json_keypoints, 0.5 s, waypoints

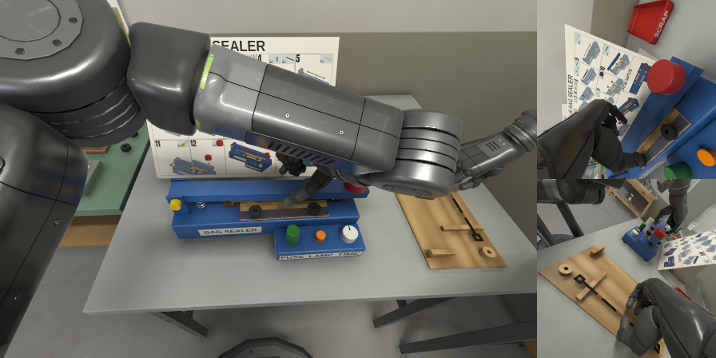R 453 -454 27, 0 0 -100, -8 100 0, 6, tips 17 32 106, 18 62 108, 6 43 75, -10 40 67, -21 39 60. L 424 -64 118, 0 58 -82, -100 1 0, 36, tips 15 -11 124, 14 -82 125, 6 -43 70, -10 -41 61, -22 -40 55. Base. Head -4 40. Camera 168 -10 445, 63 -5 -77, -7 -100 1
{"right": {"points": [453.1, -453.8, 147.3, 454.0, -467.2, 27.4, 452.1, -441.3, 27.3], "thumb": [17.4, 31.9, 106.4], "index": [18.2, 62.5, 107.9], "middle": [6.0, 43.2, 74.7], "ring": [-9.5, 40.3, 66.5], "little": [-21.2, 38.7, 59.8]}, "left": {"points": [423.3, -133.4, 216.6, 395.8, -64.0, 118.5, 451.8, -64.5, 118.4], "thumb": [15.1, -11.2, 124.3], "index": [14.5, -81.5, 125.2], "middle": [6.4, -42.8, 69.9], "ring": [-9.7, -40.9, 60.9], "little": [-22.0, -39.7, 54.7]}, "base": [0.0, 0.0, 0.000], "head": [-0.071, 0.699]}

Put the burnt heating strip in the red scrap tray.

{"right": {"points": [452.9, -453.7, 147.7, 453.9, -467.2, 27.7, 451.9, -441.1, 27.6], "thumb": [17.5, 31.9, 106.4], "index": [18.1, 62.6, 108.0], "middle": [5.6, 43.3, 74.1], "ring": [-9.5, 40.3, 66.6], "little": [-20.6, 38.8, 60.0]}, "left": {"points": [411.3, -41.1, 290.6, 383.2, 16.5, 185.2, 440.0, 16.0, 185.1], "thumb": [15.2, -10.9, 124.3], "index": [14.5, -82.4, 125.1], "middle": [6.4, -44.0, 73.8], "ring": [-9.7, -40.6, 65.1], "little": [-21.1, -38.9, 59.3]}, "base": [0.1, 0.0, 0.000]}
